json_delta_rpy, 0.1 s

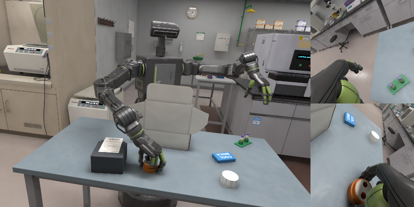R 616 -356 867, 0 0 -100, 71 71 0, 53, tips 15 11 125, 24 80 126, 6 79 126, -10 40 65, -21 39 59. L 592 258 1084, 0 0 -100, -100 0 0, 96, tips 15 12 123, 23 -106 124, 6 -106 125, -10 -40 66, -21 -39 60. Base. Camera 1178 -682 1342, -82 48 -31, 48 87 7

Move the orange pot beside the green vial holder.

{"right": {"grip": 0.39, "little": {"little_x": 0.2, "little_y": 0.0, "little_z": -1.5}}}
